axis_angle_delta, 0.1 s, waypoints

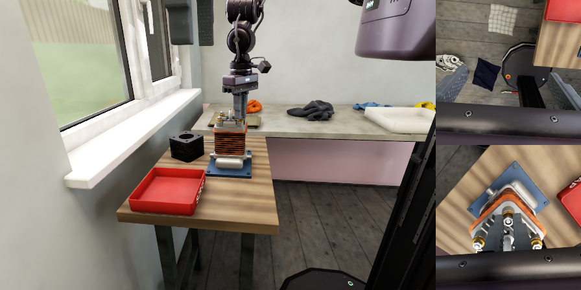R 398 -165 194, 0 0 -100, 61 79 0, 12. L 434 228 399, 0 0 -100, 0 -100 0, 110. Base. Camera 369 512 383, 14 -91 -40, -99 -14 -2

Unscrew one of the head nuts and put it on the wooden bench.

right position: 0.1 -0.1 0.0; rotation: -0.02 -0.02 1.00 11.4; gripper: 2.0
left position: 0.0 -0.1 0.0
base: 0.0 0.0 0.0
